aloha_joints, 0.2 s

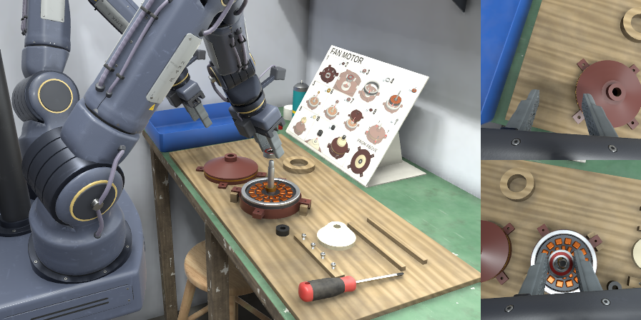R joints -17 38 19 109 110 -37 69, 489 3 150, 46 12 -88, 27 -96 0, 33. L joints 17 13 7 128 110 -19 57, 435 294 135, 47 7 -88, 15 -99 0, 54. Torso joints 513. Base. Camera 9 -875 568, 38 83 -41, 91 -42 0
[0.289, 0.219, 0.124, 2.226, 1.918, -0.331, 0.997, 0.49, -0.289, 0.655, 0.324, 1.900, 1.916, -0.638, 1.199, 0.30, 0.513, 0.000, 0.000, 0.000]

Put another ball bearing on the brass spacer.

[0.289, 0.220, 0.124, 2.226, 1.918, -0.331, 0.997, 0.49, -0.291, 0.672, 0.305, 1.907, 1.882, -0.616, 1.228, 0.00, 0.513, 0.000, 0.000, 0.000]
